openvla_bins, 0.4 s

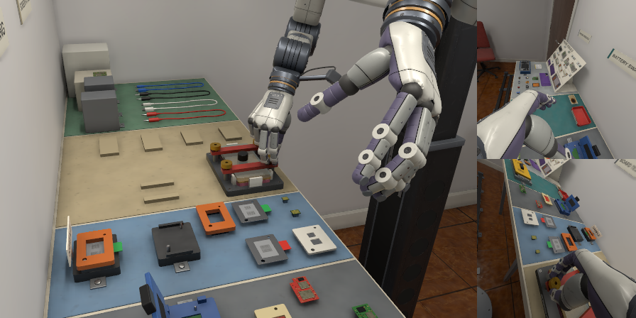R 77 -6 938, -2 89 46, -46 40 -79, 15, tips 10 32 124, 24 60 125, 7 64 125, -10 43 56, -22 42 51. L 94 -18 420, -72 67 19, -32 -55 77, 96, tips 15 12 123, 21 -106 124, 4 -106 125, -13 -107 122, -28 -104 102. Base. Camera 480, 3 -89 -46

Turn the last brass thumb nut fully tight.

128 128 128 128 128 128 2 129 128 128 128 129 128 128 128 128 128 128 128 128 128 128 128 128 128 128 128 128 255 128 128 128 128 128 128 128 128 128 128 128 128 128 128 128 128 128 128
